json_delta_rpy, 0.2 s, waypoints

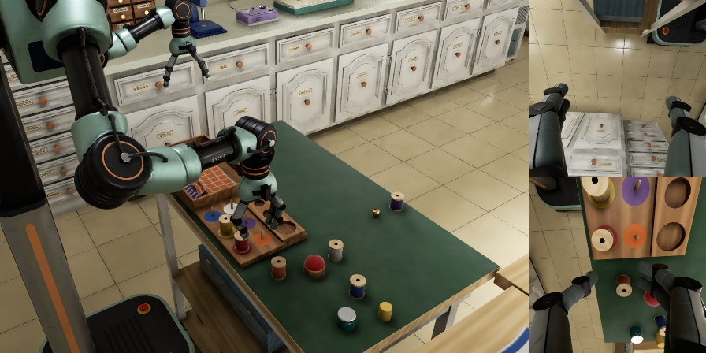R 325 -418 103, 0 0 -100, 100 0 0, 52, tips 0 -35 146, 12 34 147, -12 34 146. L 505 337 162, 0 0 -100, -100 0 0, 126, tips 0 75 145, 12 -74 147, -12 -74 146. Base. Camera -117 -1169 827, 44 71 -56, 84 -54 -2

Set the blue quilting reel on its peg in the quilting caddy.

{"right": {"position": {"x": 13.9, "y": -23.5, "z": 0.6}, "thumb": {"thumb_x": 0.0, "thumb_y": -0.1, "thumb_z": 0.0}, "index": {"index_x": 0.0, "index_y": 0.2, "index_z": 0.0}, "middle": {"middle_x": 0.0, "middle_y": -0.2, "middle_z": -0.1}}, "left": {"position": {"x": -0.2, "y": 0.3, "z": -0.1}, "thumb": {"thumb_x": 0.0, "thumb_y": 0.1, "thumb_z": -0.1}, "index": {"index_x": 0.0, "index_y": 0.1, "index_z": 0.1}, "middle": {"middle_x": 0.0, "middle_y": 0.1, "middle_z": 0.1}}, "base": {"forward": -0.1, "left": -0.1, "turn_left": 0.0}}
